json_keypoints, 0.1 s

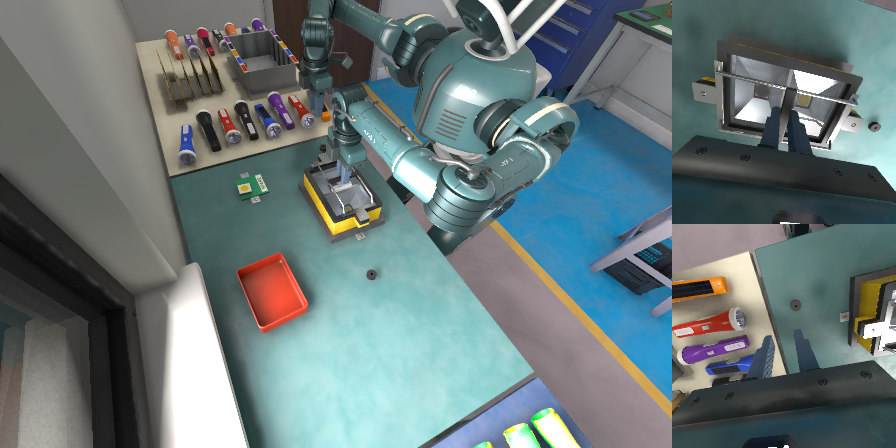R 335 -252 136, 0 -1 -100, 0 100 -1, 28. L 375 6 112, 0 0 -100, 1 100 0, 12. Base. Camera 677 506 690, -30 -52 -80, -90 44 5
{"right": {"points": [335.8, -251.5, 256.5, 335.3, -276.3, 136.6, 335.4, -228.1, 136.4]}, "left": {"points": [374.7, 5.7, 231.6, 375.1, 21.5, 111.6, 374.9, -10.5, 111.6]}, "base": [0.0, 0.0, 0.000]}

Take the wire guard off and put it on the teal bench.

{"right": {"points": [335.6, -251.4, 256.7, 335.1, -276.2, 136.8, 335.2, -227.9, 136.6]}, "left": {"points": [386.5, 26.5, 250.6, 387.0, 36.5, 130.6, 386.9, 16.5, 130.6]}, "base": [-0.1, -0.2, 0.000]}
